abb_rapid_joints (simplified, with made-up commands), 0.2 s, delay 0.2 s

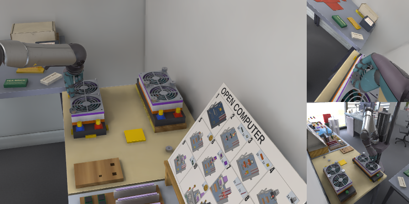R joints 19 26 47 94 17 52 -71, 474 240 99, -1 -1 -100, 8 100 -2, 17, tips 14 29 125, 24 61 126, 6 61 125, -10 40 59, -21 40 54. Torso joints 501. Base. Camera 245 -1001 848, 36 76 -54, 91 -41 2
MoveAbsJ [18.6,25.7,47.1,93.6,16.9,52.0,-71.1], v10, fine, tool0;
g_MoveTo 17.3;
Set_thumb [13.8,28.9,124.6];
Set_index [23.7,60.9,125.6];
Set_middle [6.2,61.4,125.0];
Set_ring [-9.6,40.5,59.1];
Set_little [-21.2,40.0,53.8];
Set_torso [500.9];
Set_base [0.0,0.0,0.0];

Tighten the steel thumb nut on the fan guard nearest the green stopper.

MoveAbsJ [2.8,10.5,30.8,106.8,6.1,28.7,-18.0], v400, fine, tool0;
g_MoveTo 2.4;
Set_thumb [16.9,41.7,120.7];
Set_index [23.2,54.7,123.7];
Set_middle [6.0,56.1,122.9];
Set_ring [-10.6,42.2,55.8];
Set_little [-21.4,41.7,50.7];
Set_base [-0.1,0.0,0.0];
